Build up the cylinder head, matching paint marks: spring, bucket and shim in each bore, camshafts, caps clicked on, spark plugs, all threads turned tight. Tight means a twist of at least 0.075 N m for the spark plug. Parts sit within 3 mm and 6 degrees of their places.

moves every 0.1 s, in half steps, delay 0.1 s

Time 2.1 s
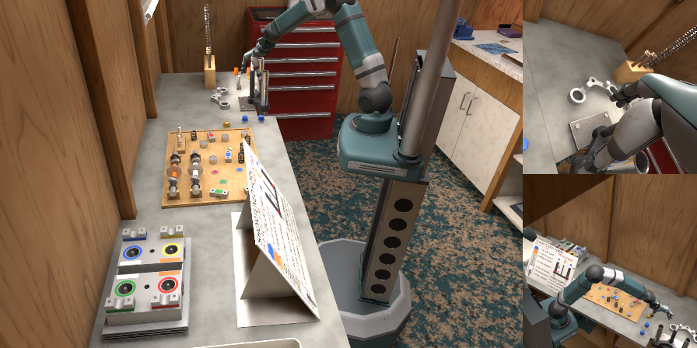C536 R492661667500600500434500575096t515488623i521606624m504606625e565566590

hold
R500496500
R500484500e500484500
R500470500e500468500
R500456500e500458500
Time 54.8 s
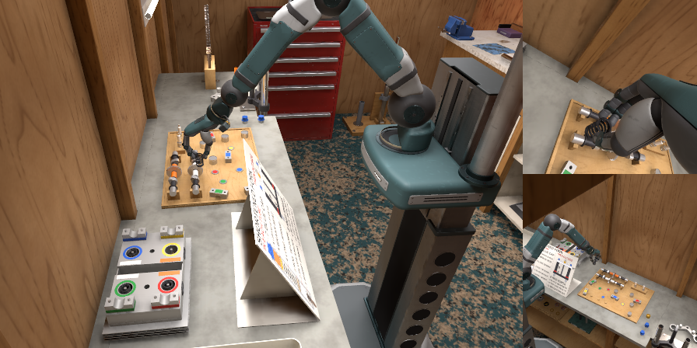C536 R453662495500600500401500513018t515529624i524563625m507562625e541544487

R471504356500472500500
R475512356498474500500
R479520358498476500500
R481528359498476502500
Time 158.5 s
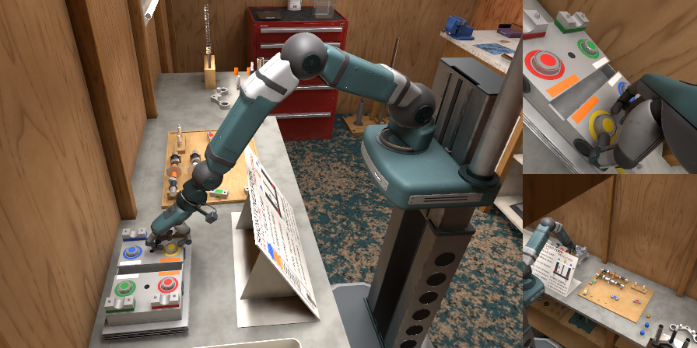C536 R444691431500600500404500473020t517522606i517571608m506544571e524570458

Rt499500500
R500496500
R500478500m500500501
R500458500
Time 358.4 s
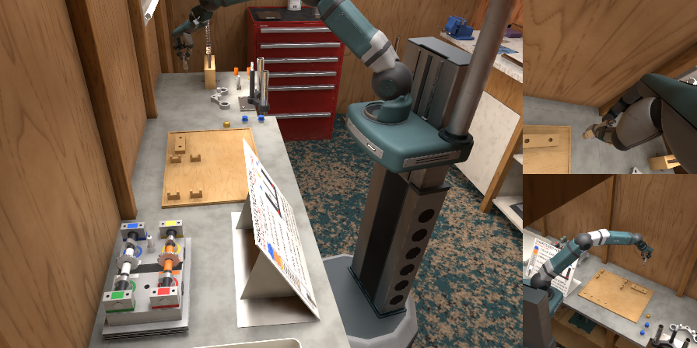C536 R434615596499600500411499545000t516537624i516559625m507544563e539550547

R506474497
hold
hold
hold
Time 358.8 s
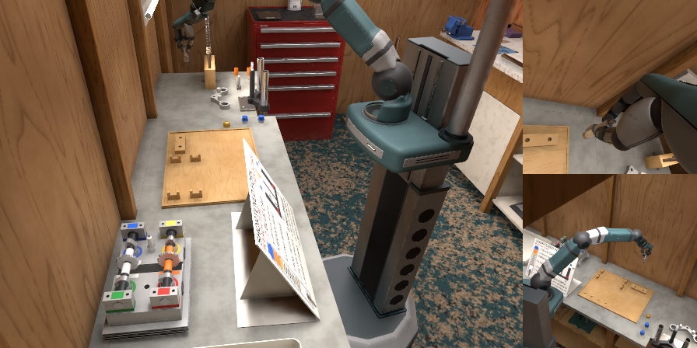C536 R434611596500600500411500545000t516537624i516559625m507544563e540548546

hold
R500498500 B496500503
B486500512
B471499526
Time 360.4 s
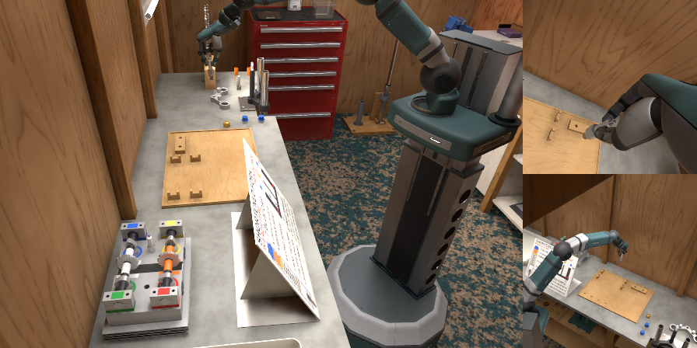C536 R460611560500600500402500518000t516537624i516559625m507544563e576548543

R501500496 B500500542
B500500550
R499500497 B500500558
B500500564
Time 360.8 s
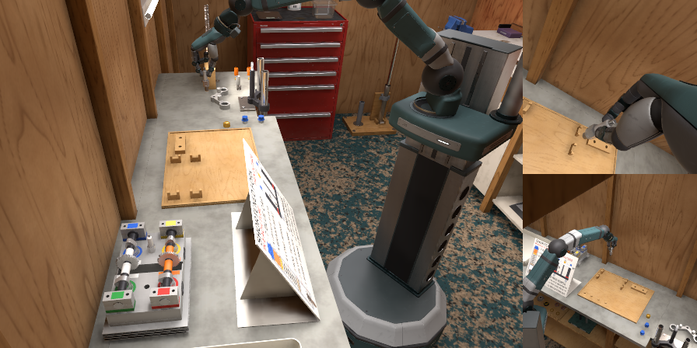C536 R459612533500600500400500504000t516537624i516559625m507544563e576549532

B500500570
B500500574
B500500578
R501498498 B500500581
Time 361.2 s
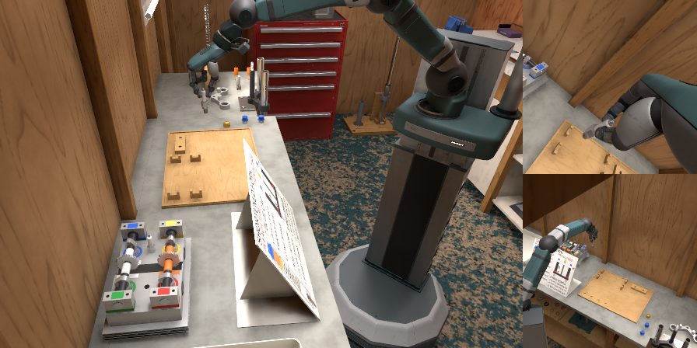C536 R465611491500600500402500482000t516537624i516559625m507544563e579549516

B500500582
B500500582
R500500500 B500500581
R500500500500500500500 B500500578
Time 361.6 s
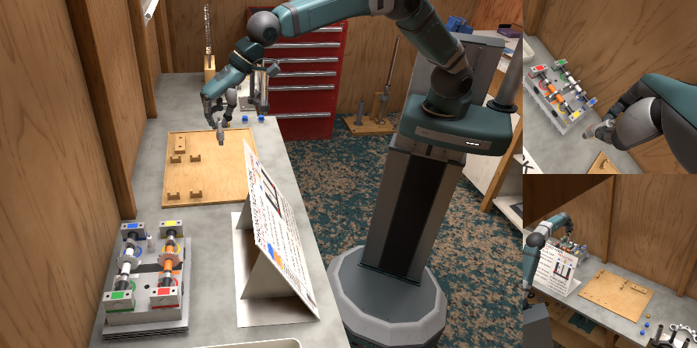C536 R482611448500600500409500459000t516537624i516559625m507544563e587548500

B500500574
B500500569
B500500563
B500500557
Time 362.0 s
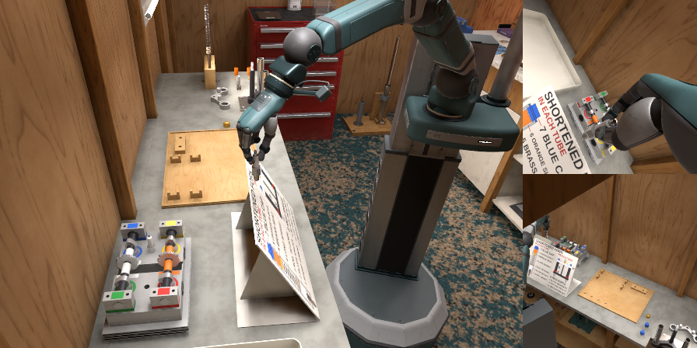C536 R505611415500600500420500440000t516537624i516559625m507544563e597549488

R500500500 B500500549
R499500503 B500500540
B500500530
B500500521
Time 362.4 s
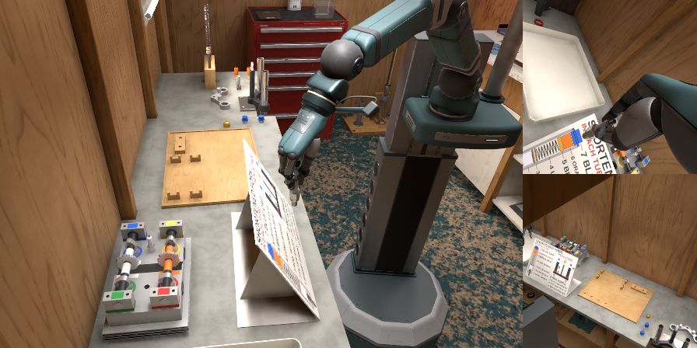C536 R522611398500600500428500431000t516537624i516559625m507544563e604549482

B500500512
R498500500 B502500502
B509500492
B519499482
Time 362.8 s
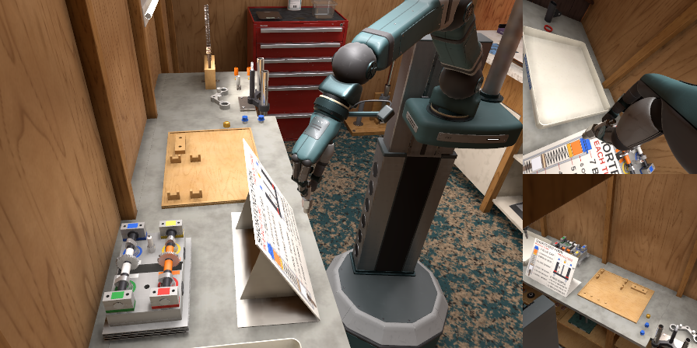C536 R523611396500600500429500430000t516537624i516559625m507544563e604549480

B530499474
R499502496 B540499468
B548498462
R498500501 B554498454
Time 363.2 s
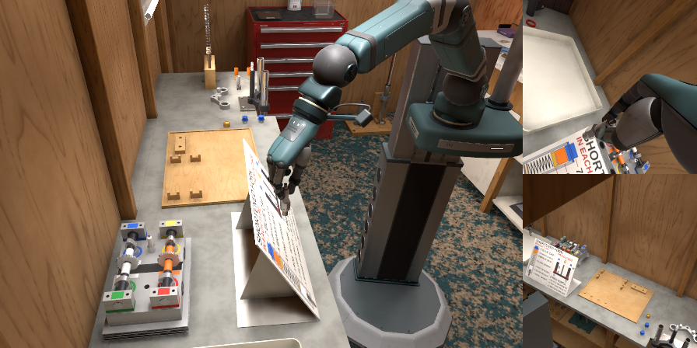C536 R509611393500600500422500437000t516537624i516559625m507544563e598549469

B560497450
B565497446
B567496443
B569496442
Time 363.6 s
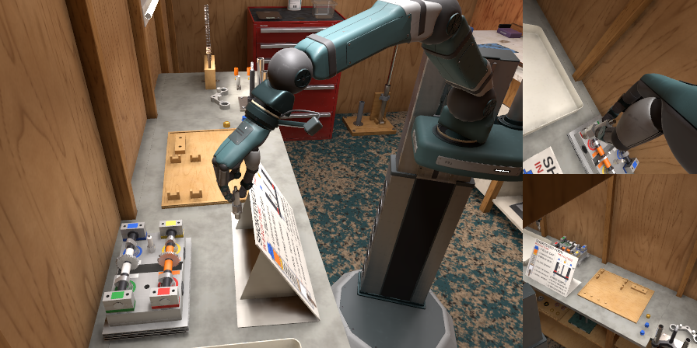C536 R484611390500600500413500451000t516537624i516559625m507544563e584548451

B568496444
R498500501 B566496446
B563497448
B559497452
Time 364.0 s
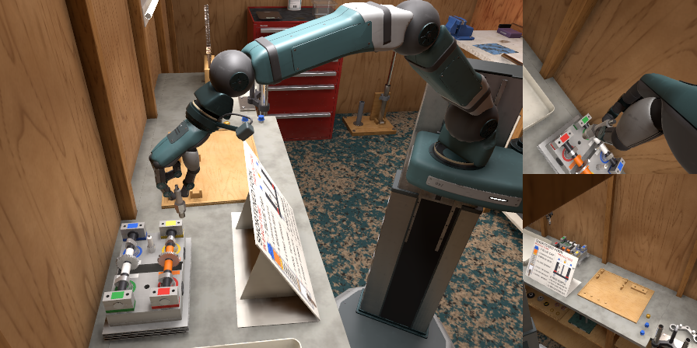C536 R458611391500600500406500466000t516537624i516559625m507544563e567549435

B552497457
B544498463
R503498503 B535498473
B526499480
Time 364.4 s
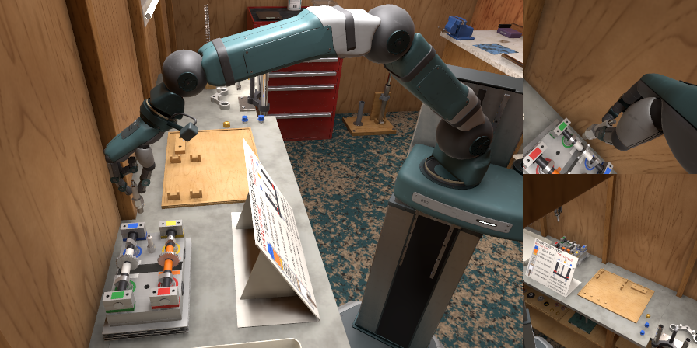C536 R440612395500600500403500477000t516537624i516559625m507544563e554549425

R503498500 B516499488
R503498500
hold
R503496503
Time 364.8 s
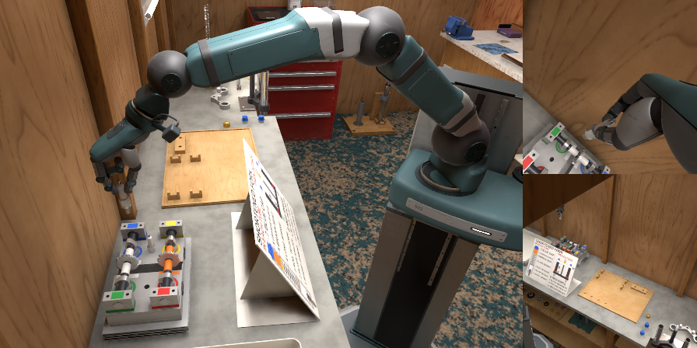C536 R438612394500600500402500478000t516537624i516559625m507544563e551549423

hold
hold
hold
hold
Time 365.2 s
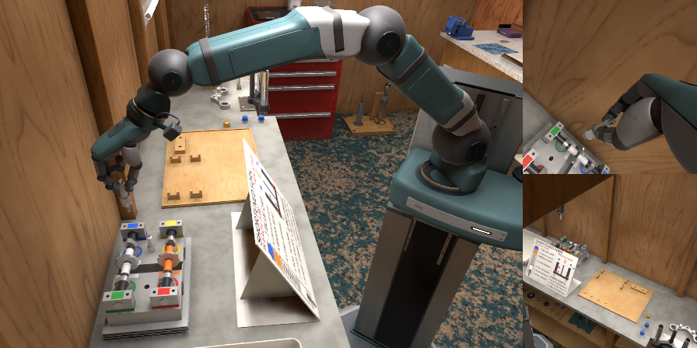C536 R437611395500600500402500479000t516537624i516559625m507544563e551549423

hold
hold
hold
E497500
E481498
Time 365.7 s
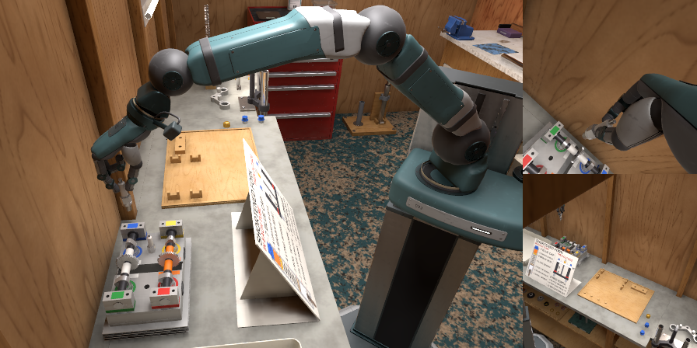C536 R437611395500600500402500479000t516537624i516559625m507544563e551549423

E453496
E419493
E388490
E366488
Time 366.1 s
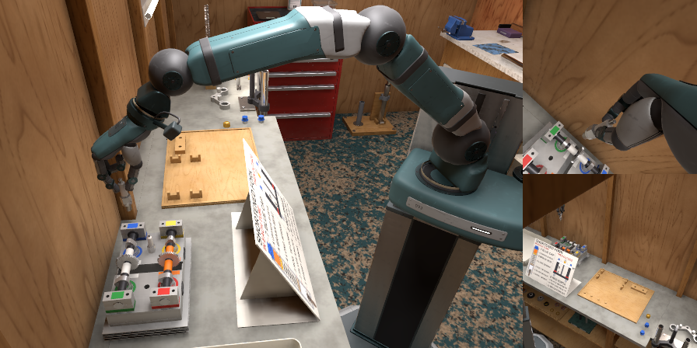C536 R437611395500600500402500479000t516537624i516559625m507544563e551549423

E356487
E359488
E374489
E401491
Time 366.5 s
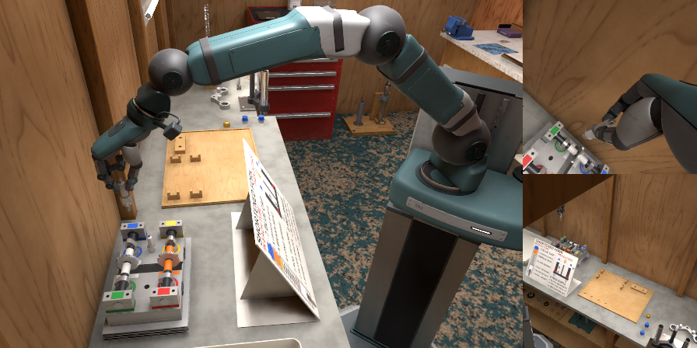C536 R437611395500600500402500479000t516537624i516559625m507544563e551549423

E437494
hold
hold
hold
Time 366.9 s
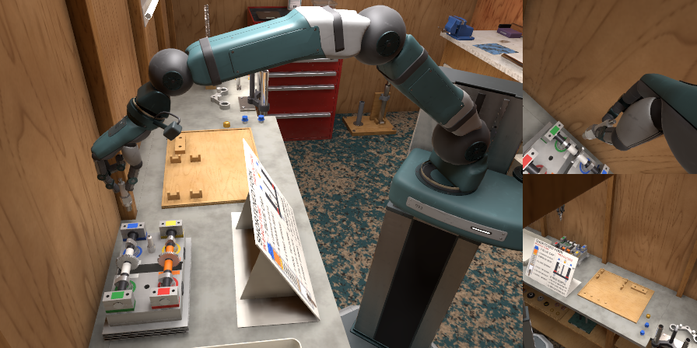C536 R437611395500600500402500479000t516537624i516559625m507544563e551549423

hold
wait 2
R499522503
R496550508500502500500
R494582513t502511497i502487496m500501500
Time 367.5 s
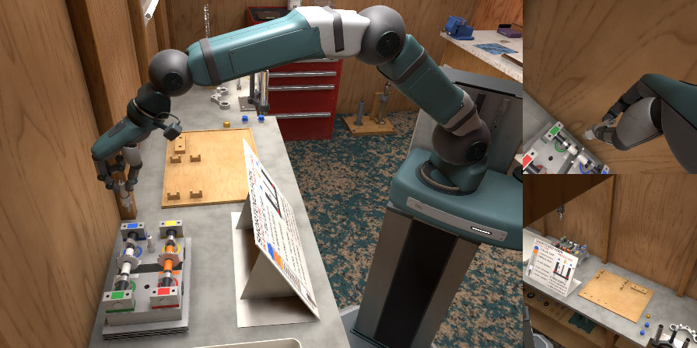C536 R437616396500600500402500479000t516537624i516559625m507544563e550550423

R491602516500502500500
R489620517500504500500
R489626518
R491622518
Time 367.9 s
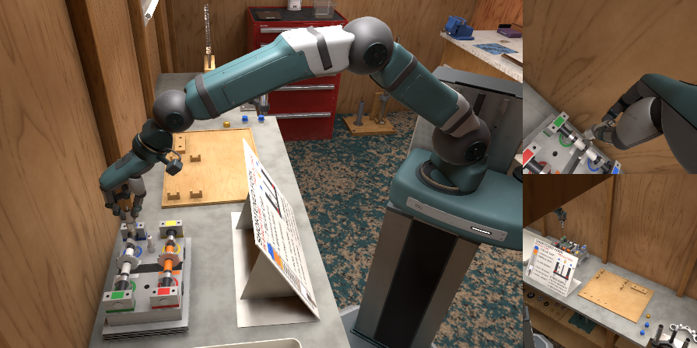C536 R435637399500600500402500481000t516536624i516559625m507545563e544557424

R492612515500502500500
R494586513
R495558510498502501500
R497528505
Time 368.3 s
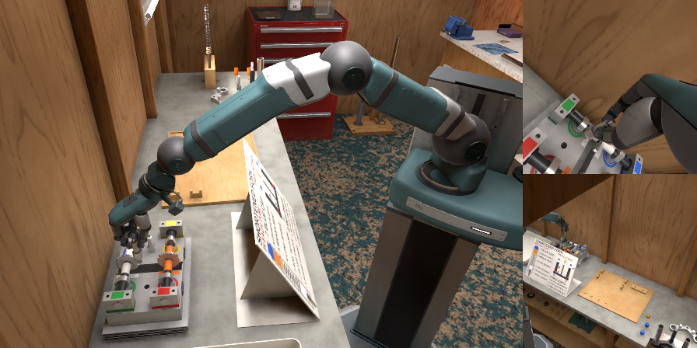C536 R433659402500600500402500483000t516536624i516559625m507545563e538566424

hold
R501500502
R501500502500500500500
hold
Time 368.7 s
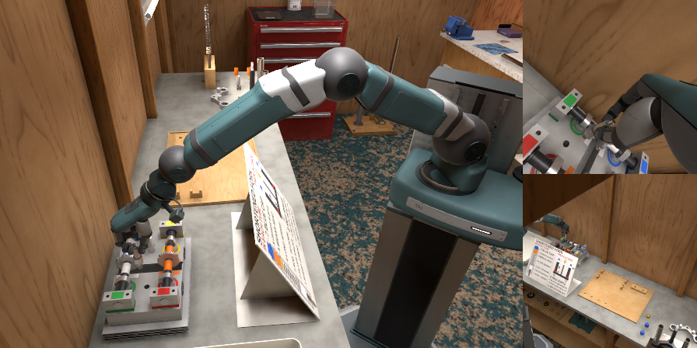C536 R433661402500600500401500483000t516536624i516559625m507545563e538567424

R500498500
hold
R500496500
hold
hold
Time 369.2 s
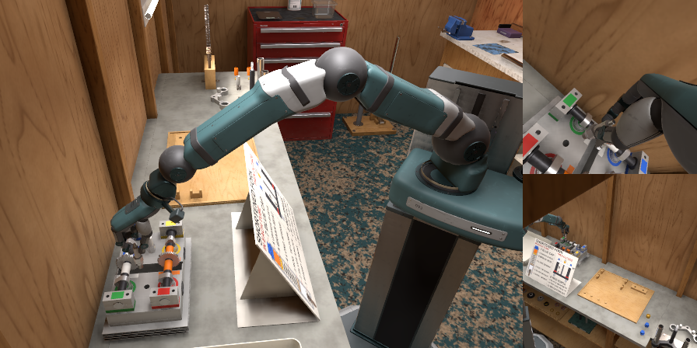C536 R433661402500600500401500483000t516536624i516559625m507545563e538566424

hold
R501516497
R503532495
R504542494500498500500
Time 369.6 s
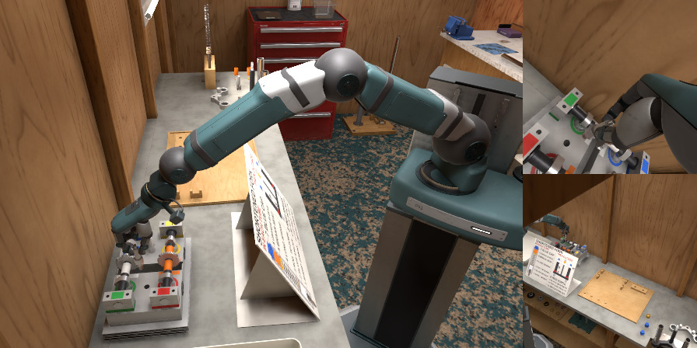C536 R433664402500600500401500483000t516536624i516559625m507545563e537568424

R506544494
R506540494
R505534496
R503522497
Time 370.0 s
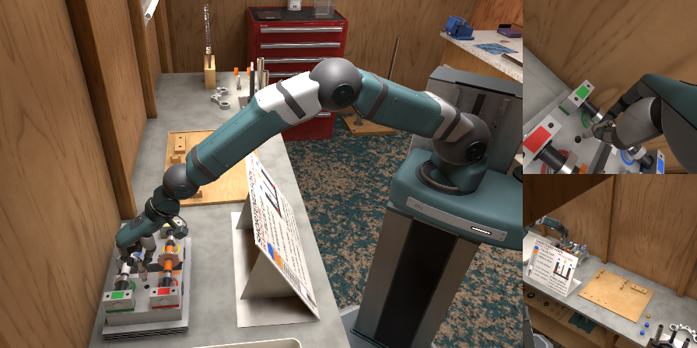C536 R435673401500600500402500482000t516536624i516559625m507545563e535572423

hold
hold
hold
R501506502
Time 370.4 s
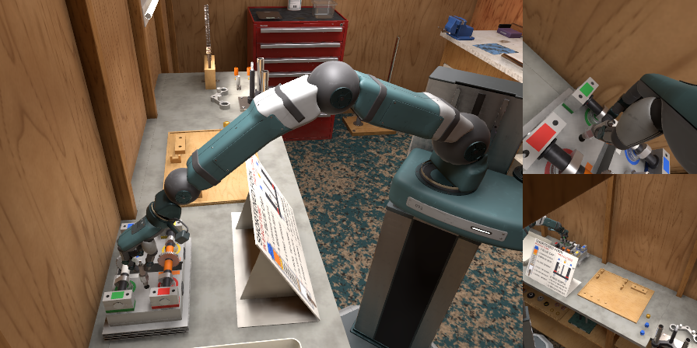C536 R435674401500600500402500482000t516536624i516559625m507545563e535573423

R501514502
R501516502
R501514502
R500512500t500512496i502488496
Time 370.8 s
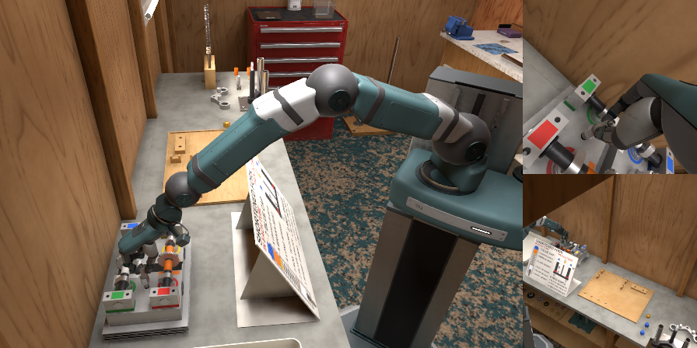C536 R435677401500600500402500482000t516536624i516559625m507545563e534574423

R502512499
R502512499
R502512499
hold
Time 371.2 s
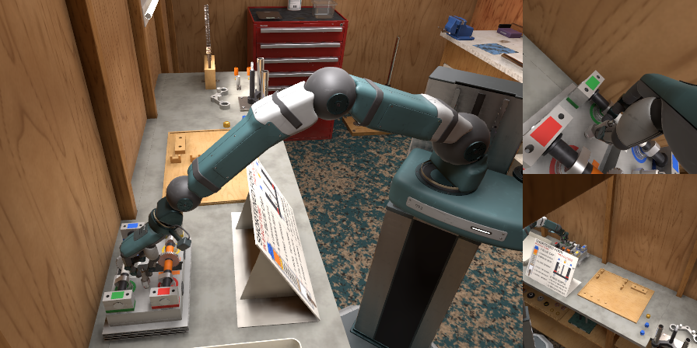C536 R435679401500600500402500482000t515537624i516559625m507545563e534576422

R502502499
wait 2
Rt501506498i501494498
Rt501500500i500499500
Rt500498500i500502500
Rt500496500i500504500
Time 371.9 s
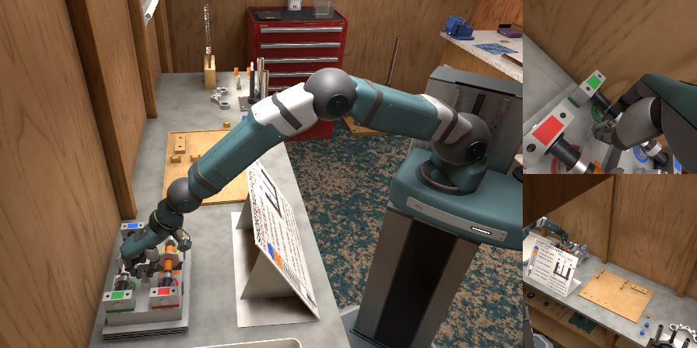C536 R435680401500600500402500482002t516535624i516560626m507545563e534576422

Rt500496500i500504500
hold
Rt500497500i500501500m500498503
Rm500498504
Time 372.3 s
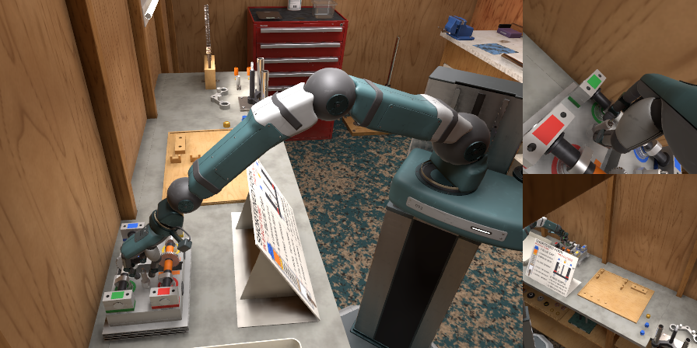C536 R435680401500600500402500482008t515531624i516564625m507544565e534576422

R499498496515478499500t500498500m500499507
R499492492541442497500
R500492487556414491500
R502496489559404488500m500500502
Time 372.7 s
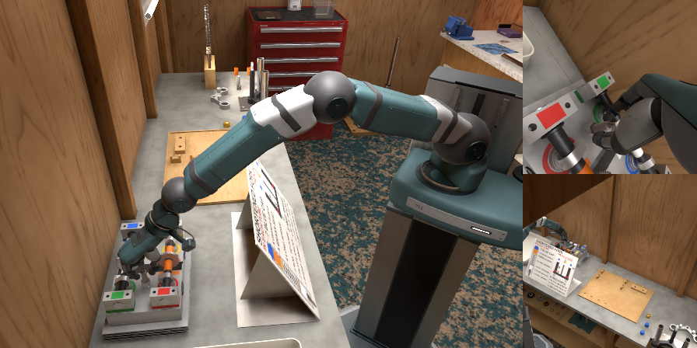C536 R435678400498597524414511450009t515530624i516564625m507543570e533578420

R505502490556402485500m500500502
R504502492552400480500m500500502
R504502494547400478500m499500502
R506502498540400476500m499500502
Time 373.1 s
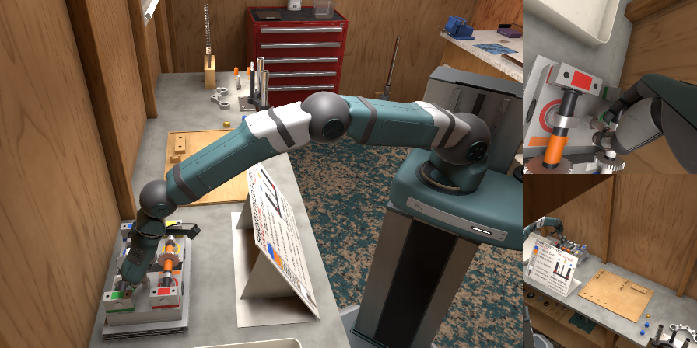C536 R435678400480583553471547416009t515529624i516564625m507543572e531589417

R509500501537396477500m500501502
R510500505532392481500
R509504508524390483500
R508508510520388485500
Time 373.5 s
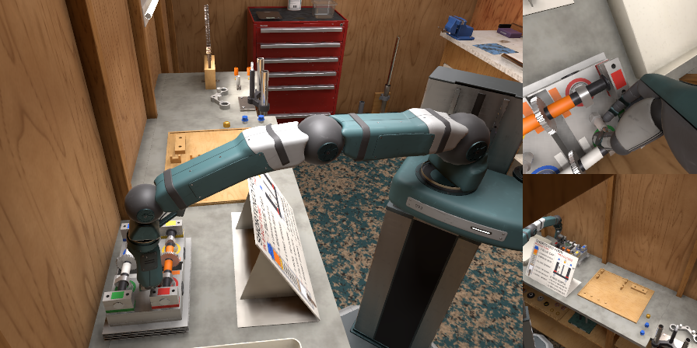C536 R436678400451575544541564436010t515529624i516564625m507544574e530597415

R503508509513412489500t500501500i500495500
R502506506506456494500
Ri500495500
Rt500506499i500497499
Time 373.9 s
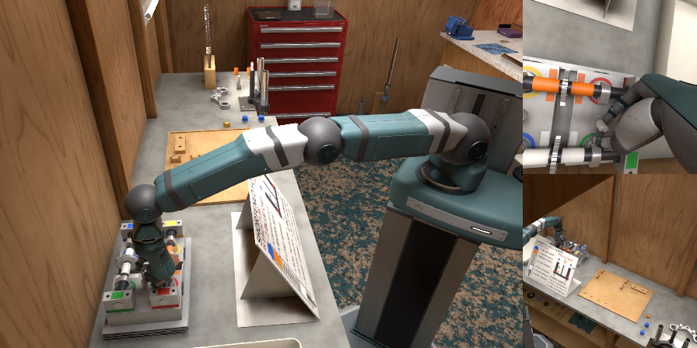C536 R436679400441576526566565462009t516528625i516561626m507543574e530598415

Rt500513497i501491497m500500498
Rt501519494i502486494m500500497
Ri502485494m500500497
Rt501519494i502485495m500500497
Rm500500497
Rm500500497
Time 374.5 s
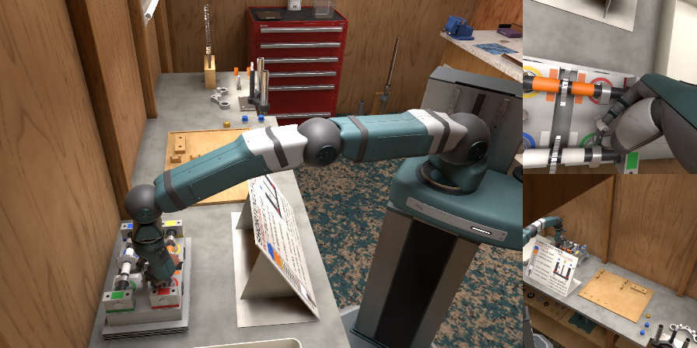C536 R436679400441576527566564462006t515530624i516559625m507544570e530598415

Rm500500497
R499502496497526503500
R496502493491568510500m500500497
R493502492484600514500
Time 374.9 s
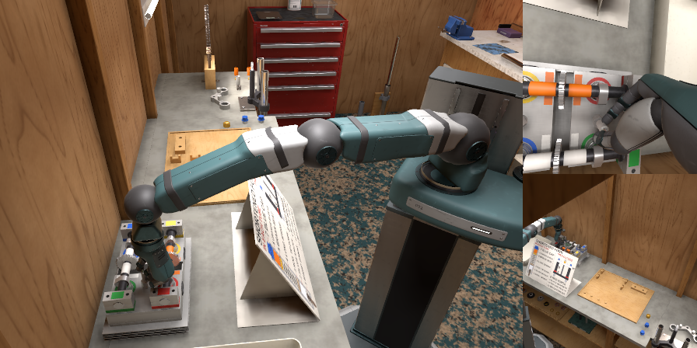C536 R436679400446576537554565446006t515530625i516559625m507544567e530599415

R491502492478612516500t502519494m500500497
R488500496475612515500
R487498498472610512500
R488498502471610508500m500501499
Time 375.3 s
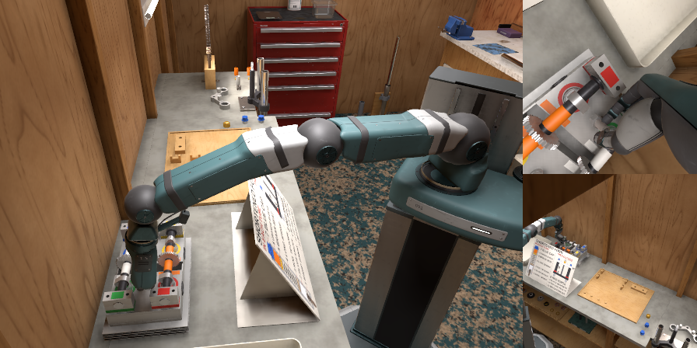C536 R436679400479581555488554417005t514531624i516559625m507544564e530599416

R489498504468608506500
R487498506467608503500
R488496508466608501500t504516495i503485494
R491498511465608497500
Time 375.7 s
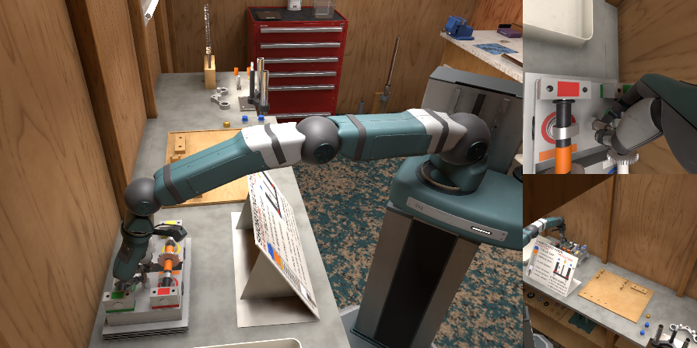C536 R435679400517592536427536442002t514534623i516559625m507545563e529599419

R492498513466610493500
R494500513467610490500
R496502514470610487500
R501502515471608484500
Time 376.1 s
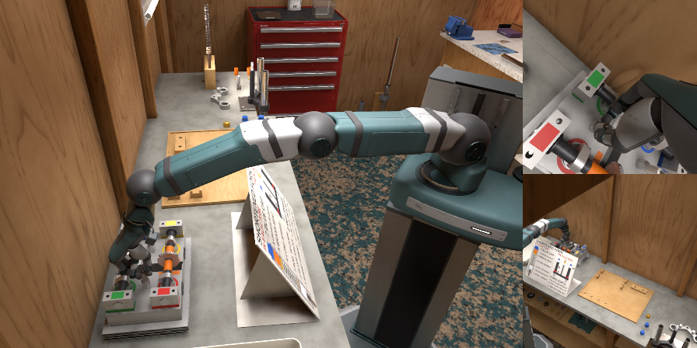C536 R434679401535593490407535505002t516535624i517558625m507545563e528598422

R503502514475608481500
R504502511477610481500
R508502510480612479500
R510502509484612478500
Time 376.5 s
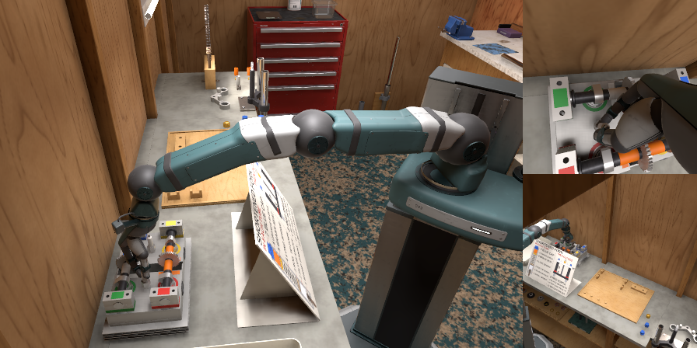C536 R434679402521584450442552562003t516533624i517558625m507545563e528598424

R512502504488612477500
R513500502491612480500
R514500497494612481500
R515498493497612484500i501487496
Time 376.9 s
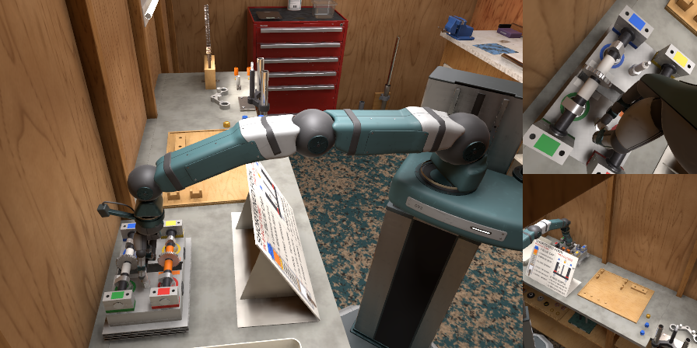C536 R435680402485579440512561578006t516530625i517558624m507545563e528598423

R513498489500612487500
R508496493t501510498i500493498
R499492498501474502500t499500500i501500500
R492490503499408509500t499497500i501502500
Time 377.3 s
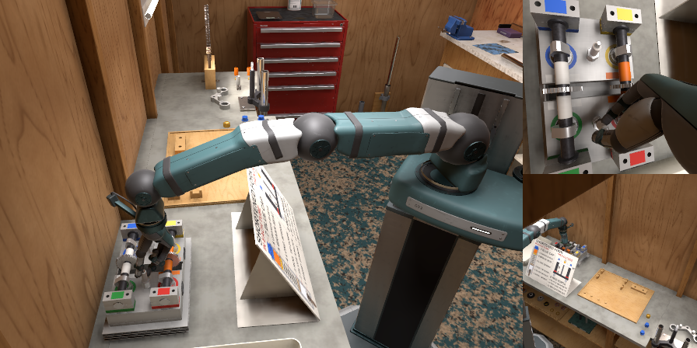C536 R436679402468580450544560567006t517530625i516559625m507545563e528598422

R489492504501386515500t499497500i501502500
R487496500504386518500
R489498498506388519500i500500499
R490498495510388522500
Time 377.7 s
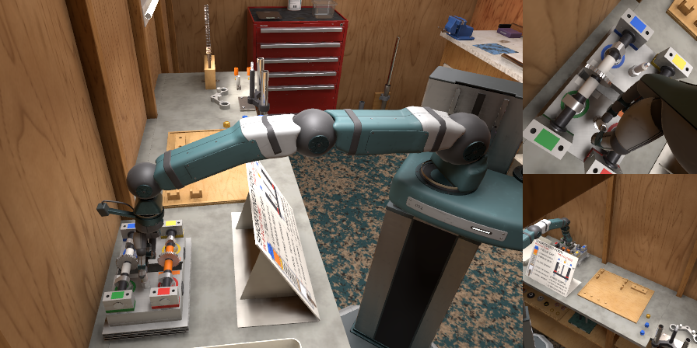C536 R435678402507580441474559576011t516528625i517562625m507545563e528598424

R491498492514388523500
R492498490518390521500
R494498489522390520500
R497496486523390519500
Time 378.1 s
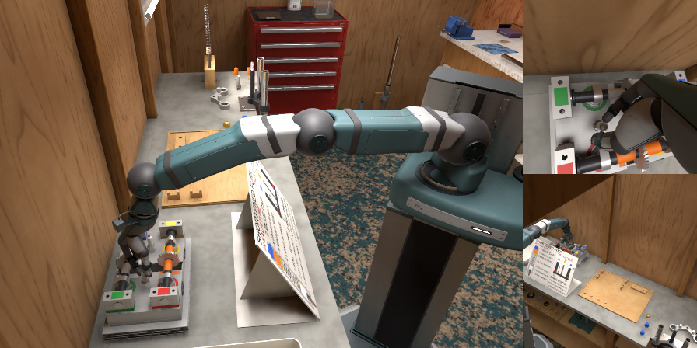C536 R434678401533589469417543535010t516527625i517561624m507545563e528598424

R499498485527390518500m500499502
R502498487529392516500t499501499i499501500m500499506
R504500488532392512500i498502501m499498507
R506500487533390510500m499499507
